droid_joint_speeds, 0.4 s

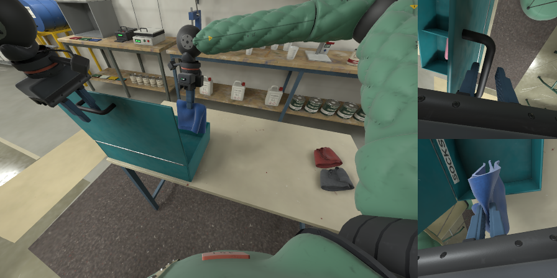R joints 112 37 -106 114 -62 78 11, 636 -49 299, -20 11 -97, 84 -48 -23, 9. L joints 106 64 -82 137 105 -93 -45, 521 233 385, 14 -8 -99, -86 48 -16, 29. Torso joints 681. Base. Head -12 46. Camera 135 -16 623, 68 -14 -72, -21 -98 0

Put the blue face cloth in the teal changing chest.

[-0.06, -0.40, 0.04, -0.39, 0.09, -0.01, 0.00, 0.96, 0.00, 0.00, 0.00, 0.00, 0.00, 0.00, 0.00, 0.74, 0.000, 0.000, 0.000, 0.000, 0.00, 0.00]
